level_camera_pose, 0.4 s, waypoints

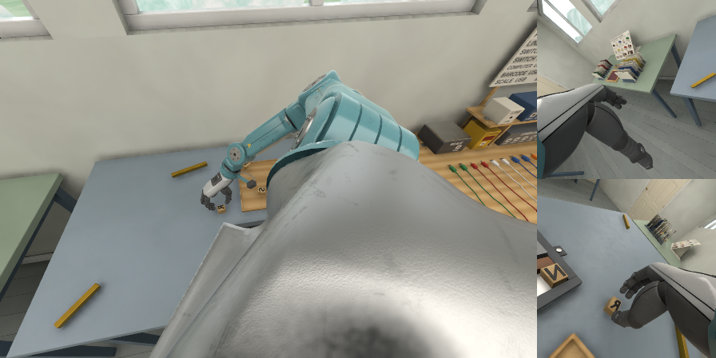R -172 640 415, 0 100 0, -94 0 -35, 36, tips 15 21 124, 24 72 126, 7 72 126. L -468 307 -234, 0 100 0, 94 0 -34, 96, tips 15 12 123, 21 -106 124, 4 -106 125. Base. Head -70 51. Camera 686, 0 77 63, 100 0 0
R457660354500600500406500465036t500500500i500500500m500500500 L383577191500600500594500466096t500500500i500500500m500500500 B500500500 E500500

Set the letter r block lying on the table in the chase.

R457665353500600500406500465024t500506500i500494500m500494500
